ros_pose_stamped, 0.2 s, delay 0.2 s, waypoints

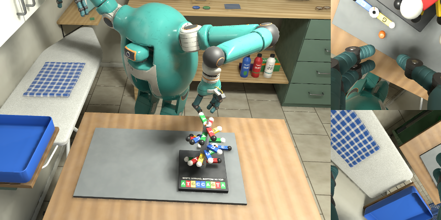R 313 -201 459, 0 0 -100, 0 100 0, 126, tips 0 -75 146, 12 74 147, -12 74 147. L 311 455 211, -4 -4 -100, 88 -48 -1, 28, tips 0 23 145, 12 -22 147, -12 -22 147. Base. Camera 1139 821 949, -64 -43 -64, -56 83 0
right_pose: {position: {x: 0.3128, y: -0.2010, z: 0.4588}, orientation: {x: 0.000, y: 1.000, z: 0.000, w: 0.001}}
right_gripper: {position: 0.1261}
right_thumb: {thumb_x: 0.0000, thumb_y: -0.0749, thumb_z: 0.1456}
right_index: {index_x: 0.0115, index_y: 0.0736, index_z: 0.1467}
right_middle: {middle_x: -0.0115, middle_y: 0.0736, middle_z: 0.1467}
left_pose: {position: {x: 0.3112, y: 0.4553, z: 0.2110}, orientation: {x: 0.860, y: 0.510, z: -0.029, w: 0.009}}
left_gripper: {position: 0.0282}
left_thumb: {thumb_x: 0.0000, thumb_y: 0.0232, thumb_z: 0.1453}
left_index: {index_x: 0.0115, index_y: -0.0221, index_z: 0.1467}
left_middle: {middle_x: -0.0115, middle_y: -0.0221, middle_z: 0.1467}
base: {forward: 0.0000, left: 0.0000, turn_left: 0.000}

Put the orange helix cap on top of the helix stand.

right_pose: {position: {x: 0.3129, y: -0.2009, z: 0.4590}, orientation: {x: 0.000, y: 1.000, z: 0.000, w: 0.000}}
left_pose: {position: {x: 0.2995, y: 0.4465, z: 0.1620}, orientation: {x: 0.835, y: 0.550, z: -0.017, w: 0.010}}
left_gripper: {position: 0.0274}
left_thumb: {thumb_x: 0.0000, thumb_y: 0.0225, thumb_z: 0.1452}
left_index: {index_x: 0.0115, index_y: -0.0231, index_z: 0.1466}
left_middle: {middle_x: -0.0115, middle_y: -0.0216, middle_z: 0.1466}
